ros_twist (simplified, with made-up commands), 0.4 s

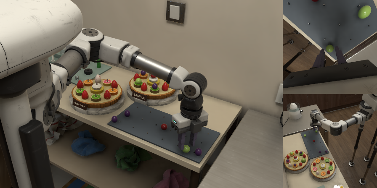R 649 -244 41, 0 0 -100, 86 -50 0, 34. Base. Camera -147 -550 729, 73 45 -51, 54 -84 3

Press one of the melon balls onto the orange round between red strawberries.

twist: {linear: {x: 0.001, y: 0.000, z: -0.028}, angular: {x: 0.00, y: 0.00, z: 0.00}}
gripper: {position: 0.013}
cmd_vel: {linear: {x: 0.000, y: 0.000}, angular: {z: 0.000}}
